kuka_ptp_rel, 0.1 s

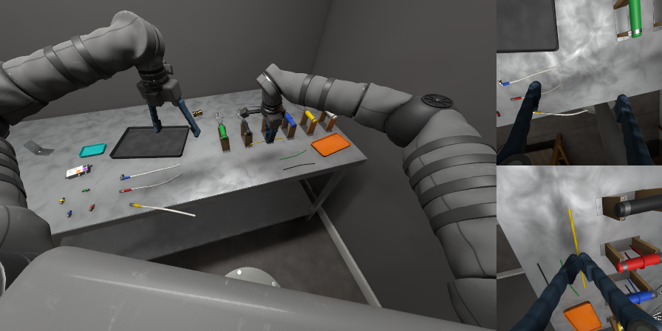R joints 92 9 -96 74 -128 100 -79, 620 8 102, 17 -4 -98, 90 41 14, 0. L joints 98 60 -85 106 140 -124 91, 493 320 209, 0 0 -100, 0 -100 0, 124. Camera 95 12 571, 62 10 -78, 16 -99 0

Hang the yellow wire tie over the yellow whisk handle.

R: PTP_REL {A1 0.30, A2 1.40, A3 0.38, A4 -0.30, A5 -0.04, A6 -1.28, A7 -0.93}
R: GRIP(0.8)
